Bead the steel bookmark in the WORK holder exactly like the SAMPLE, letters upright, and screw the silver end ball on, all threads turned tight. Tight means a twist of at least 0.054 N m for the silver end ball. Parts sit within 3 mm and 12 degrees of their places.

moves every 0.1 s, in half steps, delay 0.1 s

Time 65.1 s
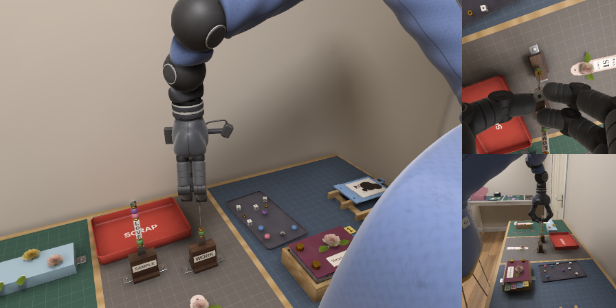C527 R480600403501600500505500400003t500485658i515513660m485508659e573478449

R501514498
R501524496
R499536496e488520511
R499546497e484526511
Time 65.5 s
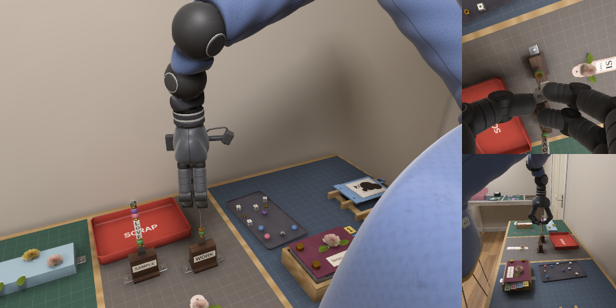C527 R481605403501600500505500400003t500485658i515513660m485508659e571481450

R499550497e482532515
R499550497e483534518
R499550497e482534515
R499548497e483532513
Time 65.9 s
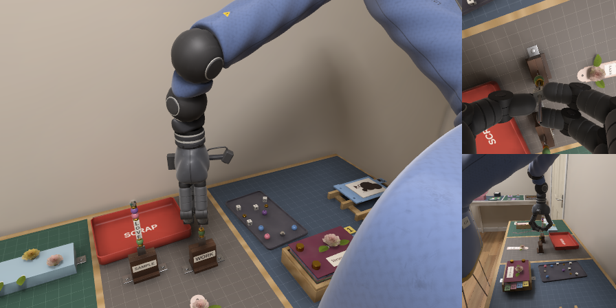C527 R480617404502600500505499400003t500485658i515513660m485508659e567487453

R499532496
R501514496t500503499
R501502498t500501500i500499500
Rt500499500i500501500m500501500
